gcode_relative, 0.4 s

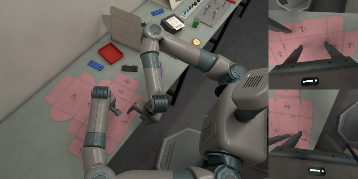R 458 19 826, 34 -6 -94, -93 14 -34, 104. L 602 86 840, 0 0 -100, 15 99 0, 100. Base. Camera 345 426 1825, 16 -49 -86, -94 -33 1

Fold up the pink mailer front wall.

T1 G91 G1 X0.5 Y-1.7 Z0.1
T2 G91 G1 X-0.1 Y0.4 Z0.9
